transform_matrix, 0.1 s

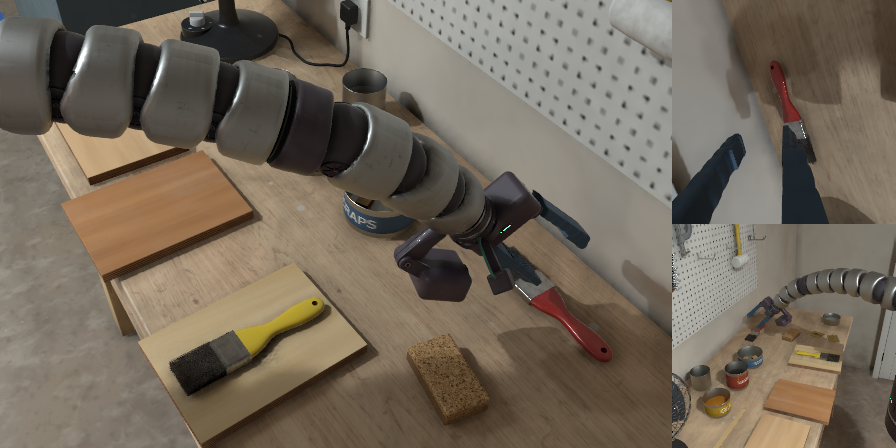R 863 -340 68, 64 -14 -76, -74 16 -65, 66. Camera 277 -734 806, 39 59 -71, 85 -53 2
matrix: -0.211 -0.743 0.635 0.863 -0.977 0.158 -0.140 -0.340 0.003 -0.650 -0.760 0.068; gripper: 0.066

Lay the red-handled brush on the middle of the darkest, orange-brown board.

matrix: -0.200 -0.723 0.662 0.887 -0.980 0.150 -0.132 -0.344 -0.003 -0.675 -0.738 0.061
